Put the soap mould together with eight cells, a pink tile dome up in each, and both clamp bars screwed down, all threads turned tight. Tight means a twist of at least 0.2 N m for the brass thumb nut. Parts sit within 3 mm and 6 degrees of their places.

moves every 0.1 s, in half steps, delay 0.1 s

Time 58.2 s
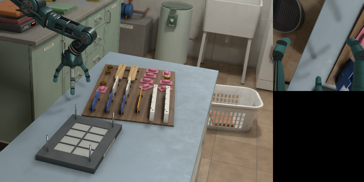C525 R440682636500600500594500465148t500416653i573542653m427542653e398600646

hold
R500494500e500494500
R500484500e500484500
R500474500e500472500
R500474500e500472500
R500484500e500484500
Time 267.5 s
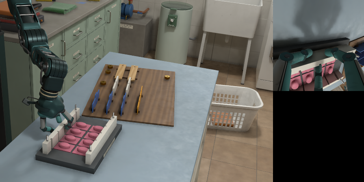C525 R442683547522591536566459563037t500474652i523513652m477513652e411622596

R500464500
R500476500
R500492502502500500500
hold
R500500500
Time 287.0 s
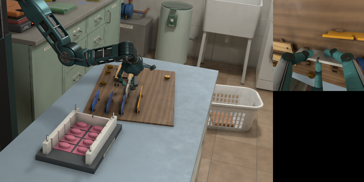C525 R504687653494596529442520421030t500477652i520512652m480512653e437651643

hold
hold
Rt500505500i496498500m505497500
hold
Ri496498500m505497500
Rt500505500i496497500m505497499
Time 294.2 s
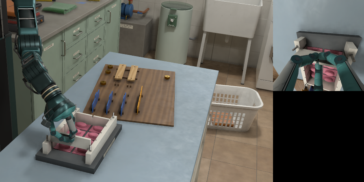C525 R456675516529596503432518571003t500493651i506504650m486508653e407626589

R500536502
R498534500
R500524500
R500514500
R500508502498500500500
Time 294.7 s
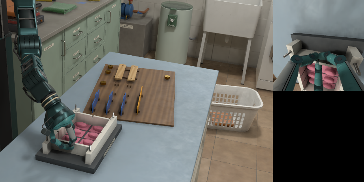C525 R456683516529596503432519571003t500493651i506504650m486508653e407626590

R500506500
R500504500
hold
hold
hold
Rt500512493
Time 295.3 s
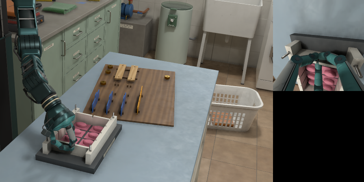C525 R456684516529596503432519570003t500493651i506504650m486508653e407626590

Rt500506495i491495493m515491491
Rt500496499i502501499m505497497
Rt500489501i510506502m498501500
Rt500488502m497502500
Rt500488502i510506503m497502500
Rt500495501i505503501
Rt500499500i502501501
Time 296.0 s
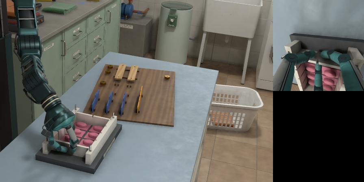C525 R456684516529596503432519570023t500479653i516509652m483510652e407626590

R500498502t500502500
R500486502
R500472500
R500464500
R500466500
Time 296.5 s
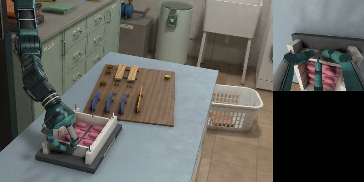C525 R456682516529596502432519570023t500481653i517510653m483510652e407627590

R500478502
hold
hold
hold
R500496500
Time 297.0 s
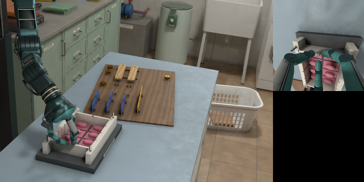C525 R456677516529596503432519570023t500481653i517510653m483510652e407627590

R500484500e500482498
R500466500e500462498
R500450500e500450498
R498444500e500452500
R498444500e500454500
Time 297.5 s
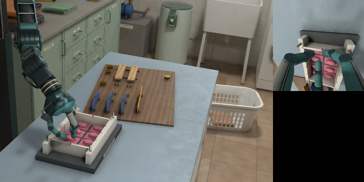C525 R456667516529596502432519570023t500481653i517510653m483510652e407618590

R500450500e500454500
R500456500e500454500
R500466500e500454500
R500480500e500468500
hold
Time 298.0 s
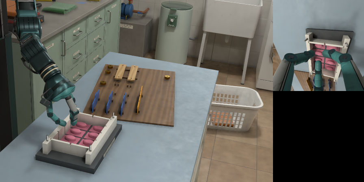C525 R456658516529596503432519570023t500481653i517510653m483510652e407609590

hold
hold
hold
R521502517500496502500t500499500i501500500m499500500
R542504535500492502500
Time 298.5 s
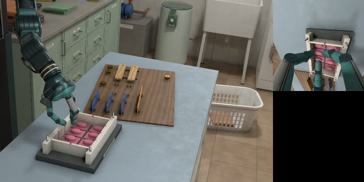C525 R457658517529596503431519570023t500481653i517510653m483510652e408608590

R566510556499488504500
R577510567498486507500
R583512578500484506500
R582512580500484506500
R577512584499484504500
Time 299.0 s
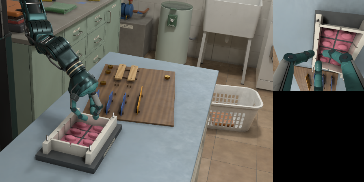C525 R476660535524597505422516560025t500480653i518510653m482510652e418615600

R571512587497484505500
R568512590498482507500
R568512592498482507500
R565512593497484505500
R559512596497484505500
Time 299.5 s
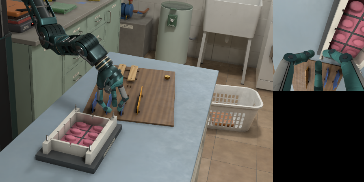C525 R492663555518598506414513549025t500480653i518510653m482510652e425621610

R556512599497482505500
R550512601497482505500
R547514604497482505500
R543516605497482505500
R539516606495484505500
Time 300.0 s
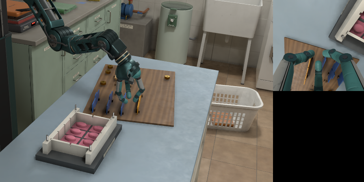C525 R505667581513599505407510534025t500480653i518510653m482510652e431627623

R535516607495484505500
R530516610495482505500
R523518610495482503500
R519522609495482503500
R516526605497482503500
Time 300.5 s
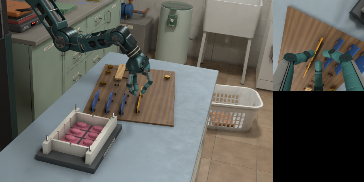C525 R514672612508600501402507518025t500480653i518510653m482510652e433633640

R511530584497486503500
R504534557497490503500
R500522527
R500508508
hold
